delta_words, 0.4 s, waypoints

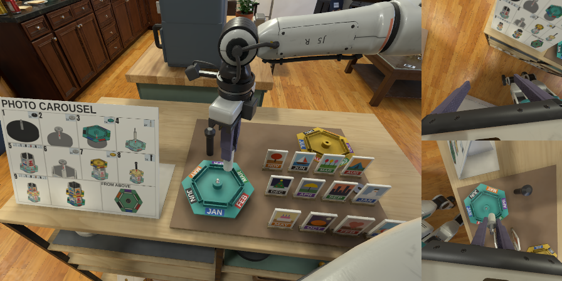R 46 377 354, 0 100 1, 46 -1 89, 24. L -472 174 58, 0 100 0, 90 0 44, 128. Base. Head -26 44. Camera 1350, 0 69 72, 100 0 0

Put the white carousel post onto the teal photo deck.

R left 26 down 22 near 14 ccw 4 close 23 L tipaway 0 B499500500
